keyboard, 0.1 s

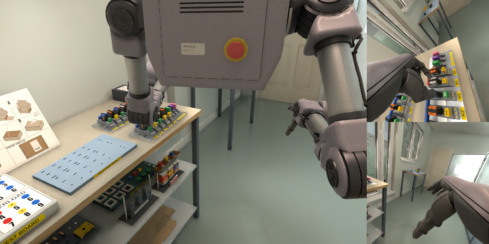R 380 444 904, -27 81 53, 38 -42 83, 96, tips 15 -12 123, 26 105 124, 5 106 125, -16 106 122, -40 102 103. L -138 517 1282, -8 100 2, -5 1 -100, 16, tips 15 -25 124, 22 -68 125, 5 -43 75, -11 -40 66, -27 -37 60. Base. Camera 655, -1 44 90, 100 3 0

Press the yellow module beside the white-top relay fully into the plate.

L> d3 f8 w7 l1 x1
